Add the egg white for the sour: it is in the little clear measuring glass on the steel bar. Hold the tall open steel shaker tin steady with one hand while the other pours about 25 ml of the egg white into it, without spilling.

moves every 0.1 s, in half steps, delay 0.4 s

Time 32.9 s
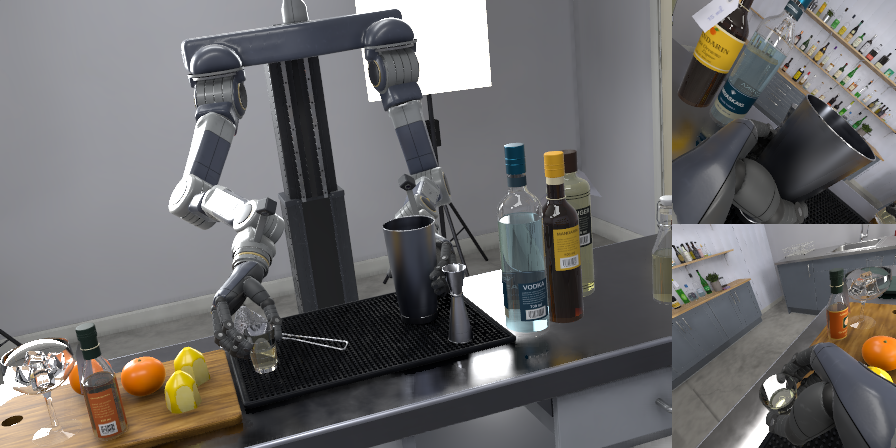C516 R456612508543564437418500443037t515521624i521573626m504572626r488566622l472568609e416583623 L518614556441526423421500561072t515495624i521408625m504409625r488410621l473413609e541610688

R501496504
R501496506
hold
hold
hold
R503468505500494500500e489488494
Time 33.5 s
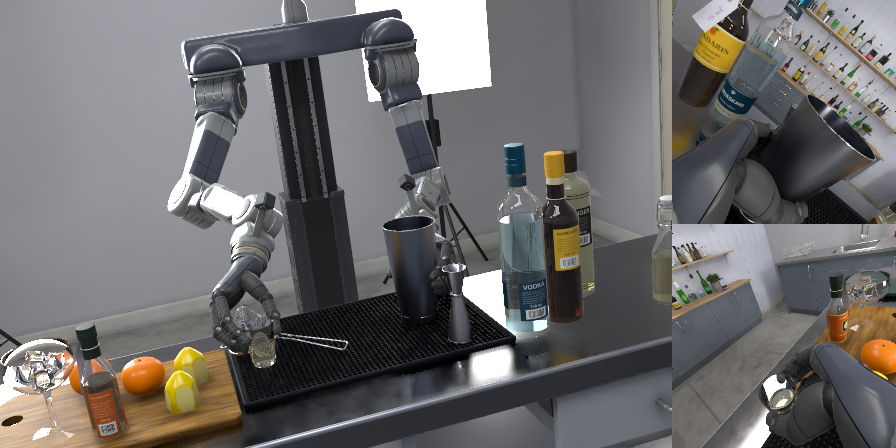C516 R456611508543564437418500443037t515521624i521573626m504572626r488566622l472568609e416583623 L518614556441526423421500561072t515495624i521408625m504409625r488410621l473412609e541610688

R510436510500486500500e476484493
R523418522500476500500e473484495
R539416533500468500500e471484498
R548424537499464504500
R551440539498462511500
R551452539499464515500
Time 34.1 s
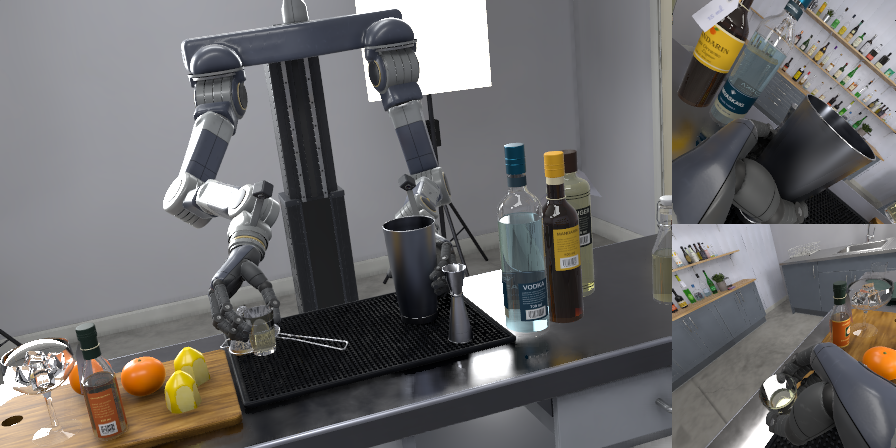C516 R457604509546564439421500439037t515521624i521573626m504572626r488566622l472568609e413582623 L518614556441526423421500561072t515495624i521408625m504409625r488410621l473412609e541610688

R551462539497466517500
R551466539495466517500e489476488
R551470539496466519500
R551472541494468520500
R555476542492468520500
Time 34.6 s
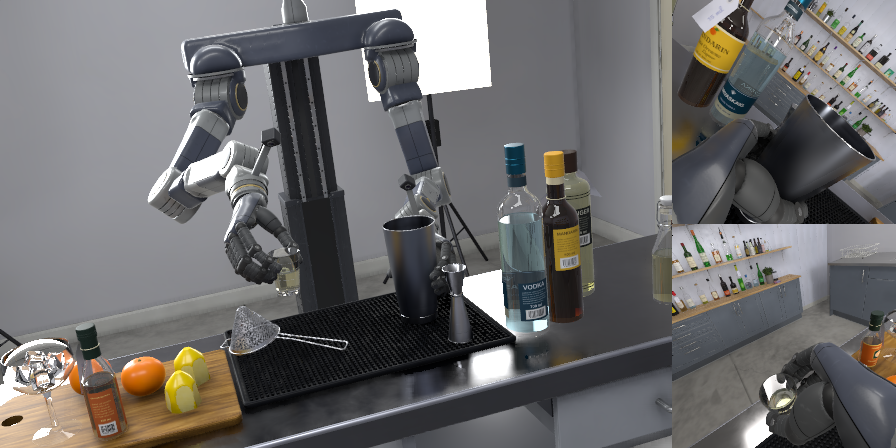C516 R470587519559568456444495417037t515521624i521573626m504572626r488566622l472568609e407578622 L518614556441526423421500561072t515495624i521408625m504409625r488410621l473412609e541610688

R558480543490470522500
R560482545490472522500e509476486
R563486549488472523500e511474485
R563488549486472523500e515476485
R561492549485476526500
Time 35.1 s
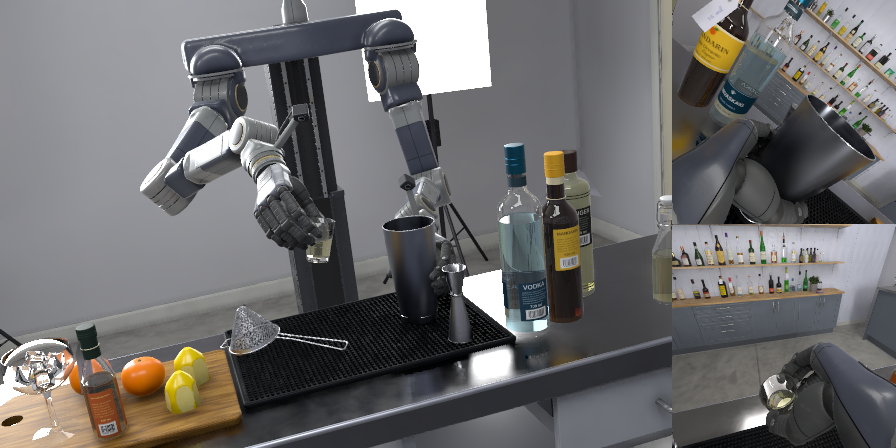C516 R484580529557577471475482405037t515521624i521573626m504572626r488566622l472568609e405572619 L518614556441526423421500561072t515495624i521408625m504409625r488410621l473412609e542610688

R558496545485478527500
R553498540483480528500 Lt501482500i499510501
R545498532483480526500
R533500524483478526500e516472487
R524500516483478526500
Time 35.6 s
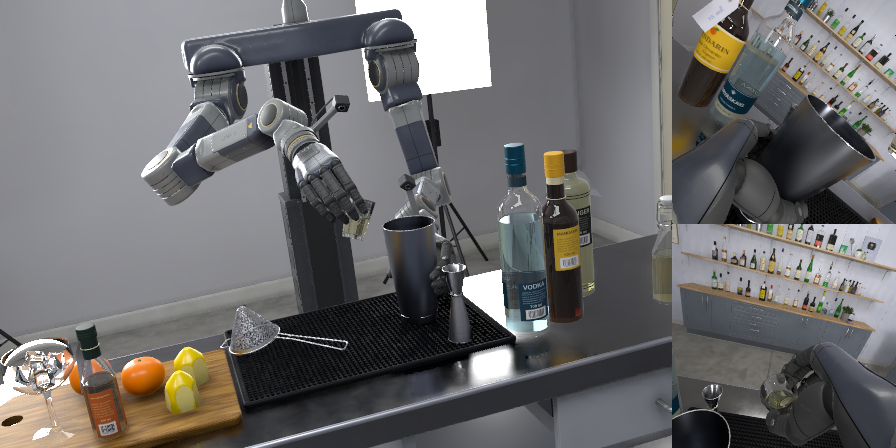C516 R500577542545586474505469405037t515521624i521573626m504572626r488566622l472568609e409567615 L518614556441526423421500561072t515495624i521408625m504409625r488410621l473412609e541610688

R516500511482480524500
R514500509482480524500
R511500506482480524500
R509500506484480522500
R507500507484482520500
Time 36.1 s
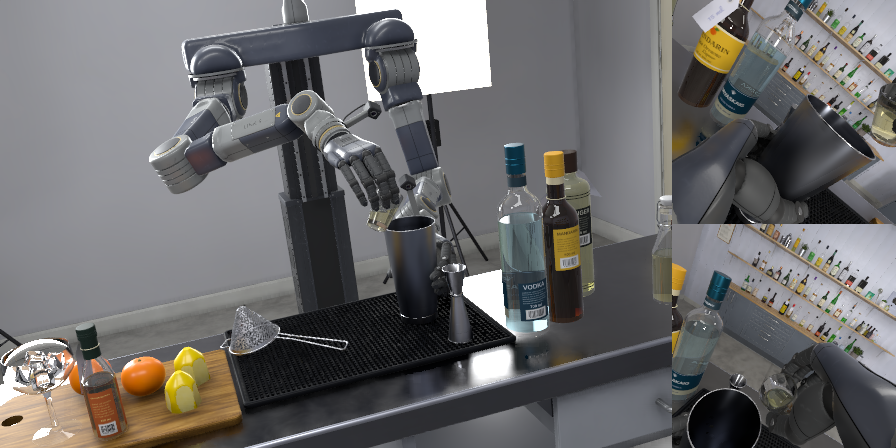C516 R511578549528590467533459415037t515521624i521573626m504572626r488566622l472568609e414560612 L518614556441526423421500561072t516495625i520408625m504409625r487410621l473412609e541610688

R507500507484482520500
R507500507484482520500e501480496
R507502507484482520500e501478496
R506500507482482520500e501478496
R506500507482482520500
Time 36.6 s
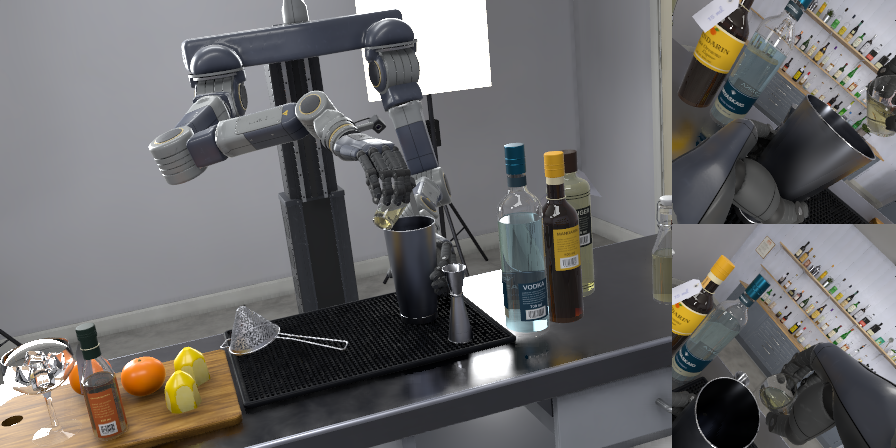C516 R514578549515589456557456430037t515521624i521573626m504572626r488566622l472568609e415556611 L518614556441526423421500561072t516495625i520408625m504409625r487410621l473412609e541610688

R506500507482482520500
R506502509484482520500
R508500509482480520500
R506500509482480520500
R506500511481482518500
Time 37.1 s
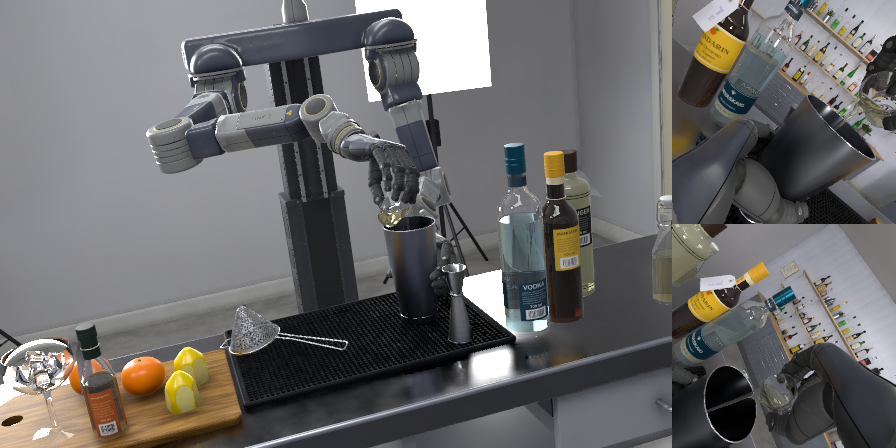C516 R515579550507583444576459449037t515521624i521573626m504572626r488566622l472568609e414550610 L518614556441526423421500561072t516495625i520408625m504409625r487410621l473412609e541610688

R506500511479480518500
R504500511478480521500
R505498513478480521500
R505498513478478521500
R505498513476480521500e500470498 Lt500482499i500510500
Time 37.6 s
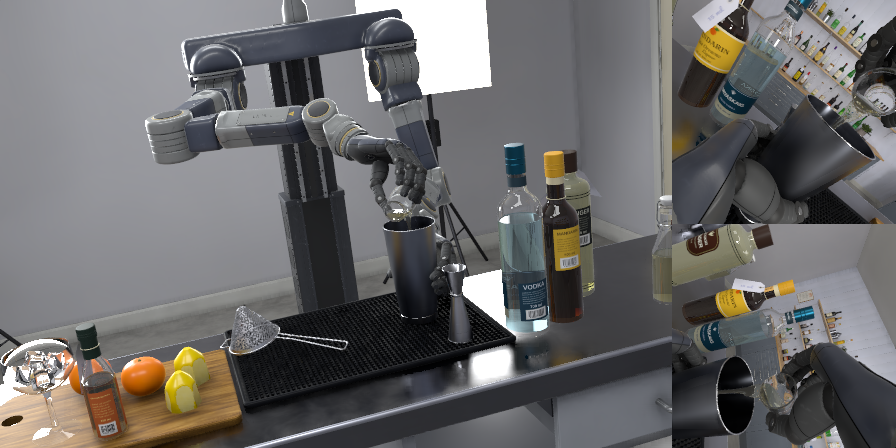C516 R517579551504573431590468471037t515521624i521573626m504572626r488566622l472568609e414546609 L518614556441526423421500561072t516495625i520408625m504409625r487410621l473412609e541610688

R503498514476482521500e502478500
R503498514477484519500e504484497
R502498510481488516500e504490499
R500500508484492513500e506494499
R500500508490494510500
